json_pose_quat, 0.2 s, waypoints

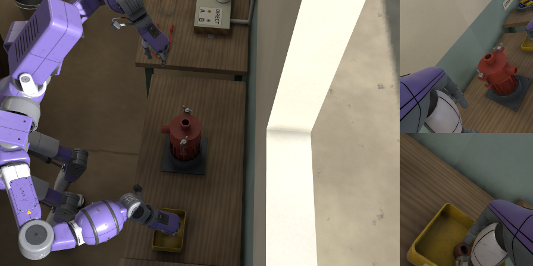R 571 -311 782, 0 0 -100, 100 0 0, 10, tips 15 30 124, 15 65 125, 7 45 63, -11 43 55. L 481 185 1063, 0 0 -100, -86 50 0, 24, tips 15 -20 125, 15 -74 126, 7 -43 74, -10 -40 66. Base. Camera 660 -949 2404, -1 54 -84, 100 7 4
{"right": {"position": [0.571, -0.311, 0.782], "rotation": [0.000, 0.708, 0.706, 0.001], "gripper": 0.010, "thumb": [0.015, 0.030, 0.124], "index": [0.015, 0.065, 0.125], "middle": [0.007, 0.045, 0.063], "ring": [-0.011, 0.043, 0.055]}, "left": {"position": [0.481, 0.185, 1.063], "rotation": [0.001, -0.499, 0.867, 0.000], "gripper": 0.024, "thumb": [0.015, -0.020, 0.125], "index": [0.015, -0.074, 0.126], "middle": [0.007, -0.043, 0.074], "ring": [-0.010, -0.040, 0.066]}, "base": [0.000, 0.000, 0.000]}

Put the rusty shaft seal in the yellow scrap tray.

{"right": {"rotation": [0.000, 0.708, 0.706, 0.000], "gripper": 0.000, "thumb": [0.016, 0.030, 0.124], "index": [0.015, 0.064, 0.125]}, "left": {"rotation": [0.002, -0.498, 0.867, 0.000], "thumb": [0.015, -0.019, 0.125], "index": [0.014, -0.074, 0.126], "ring": [-0.010, -0.041, 0.066]}, "base": [0.000, 0.000, 0.001]}
